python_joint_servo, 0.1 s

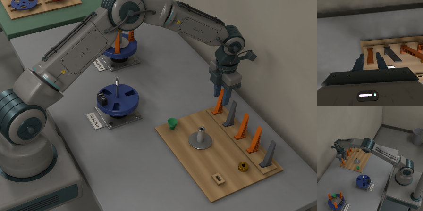R joints -13 55 -26 71 24 60 -16, 698 -14 77, 0 0 -100, 0 -100 0, 36. Torso joints 552. Base. Camera -85 -939 1113, 38 64 -67, 88 -48 4
arm.servo_j([-0.226, 0.954, -0.454, 1.231, 0.424, 1.049, -0.273])
arm.gripper.move(0.036)
torso.move(0.552)
base.move(0.000, 0.000, 0.000)

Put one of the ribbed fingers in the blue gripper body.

arm.gripper.move(0.000)
